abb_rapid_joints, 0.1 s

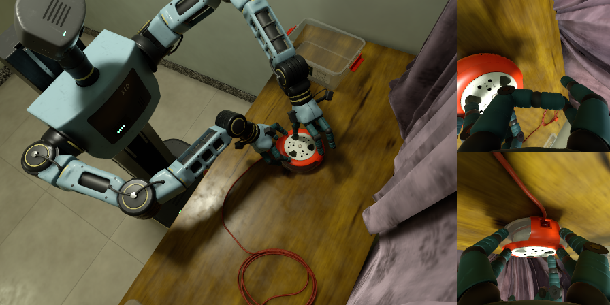R joints 81 -4 -88 75 -128 64 142, 537 181 49, 51 34 -79, -56 83 0, 77, tips 19 -46 131, 19 46 131, -19 46 131, -19 -46 131. L joints -49 139 34 92 -56 25 -3, 633 213 114, 56 -34 -76, 66 -37 65, 11, tips 19 49 131, 19 21 85, -19 -92 114, -19 49 131. Torso joints 540. Camera 733 -200 906, -35 30 -89, 84 53 -15
T_ROB_R: MoveAbsJ [80.8,-4.1,-87.9,75.0,-128.5,64.5,141.7], vmax, fine, tool0;
T_ROB_R: g_MoveTo 76.6;
T_ROB_R: Set_thumb [18.6,-46.5,130.9];
T_ROB_R: Set_index [18.6,46.3,131.0];
T_ROB_R: Set_middle [-18.6,46.0,130.7];
T_ROB_R: Set_ring [-18.6,-45.7,130.7];
T_ROB_L: MoveAbsJ [-49.3,139.1,33.9,92.2,-55.9,25.1,-2.5], vmax, fine, tool0;
T_ROB_L: g_MoveTo 11.2;
T_ROB_L: Set_thumb [18.6,48.9,130.9];
T_ROB_L: Set_index [18.6,21.5,85.0];
T_ROB_L: Set_middle [-18.6,-92.4,114.4];
T_ROB_L: Set_ring [-18.6,48.7,131.1];
Set_torso [540.4];

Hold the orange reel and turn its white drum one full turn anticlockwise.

T_ROB_R: MoveAbsJ [80.4,-4.6,-88.1,73.7,-127.7,64.4,141.0], vmax, fine, tool0;
T_ROB_R: g_MoveTo 74.7;
T_ROB_R: Set_thumb [18.6,-46.2,131.5];
T_ROB_R: Set_index [18.6,46.1,131.0];
T_ROB_R: Set_middle [-18.6,46.1,131.0];
T_ROB_R: Set_ring [-18.6,-46.1,131.0];
T_ROB_L: MoveAbsJ [-49.9,139.3,34.4,91.4,-55.5,25.4,-3.0], vmax, fine, tool0;
T_ROB_L: g_MoveTo 11.1;
T_ROB_L: Set_thumb [18.6,49.6,131.2];
T_ROB_L: Set_index [18.6,21.6,84.7];
T_ROB_L: Set_middle [-18.6,-94.0,112.8];
T_ROB_L: Set_ring [-18.6,48.7,131.0];
